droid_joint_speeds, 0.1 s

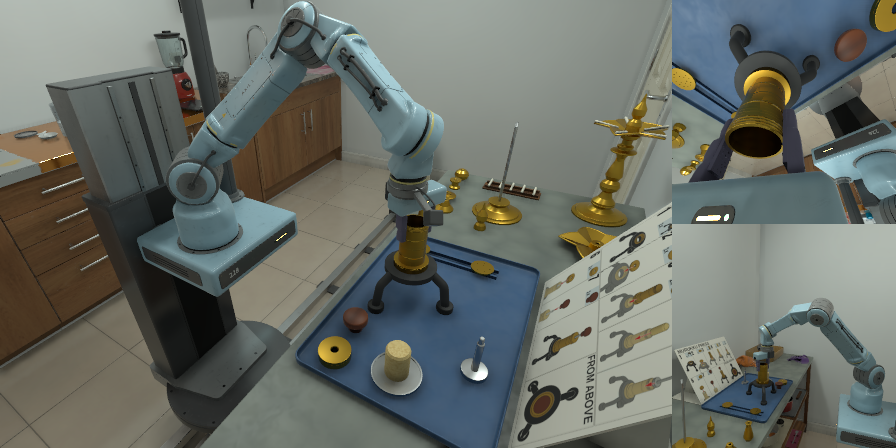R joints -41 41 -56 97 18 73 160, 577 44 170, 1 0 -100, -47 -88 0, 51. Torso joints 482. Base. Camera 786 -509 552, -46 71 -52, 85 53 -3

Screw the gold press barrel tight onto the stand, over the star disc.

[0.00, 0.00, 0.00, 0.00, 0.00, 0.00, 0.00, 0.14, 0.000, 0.000, 0.000, 0.00]
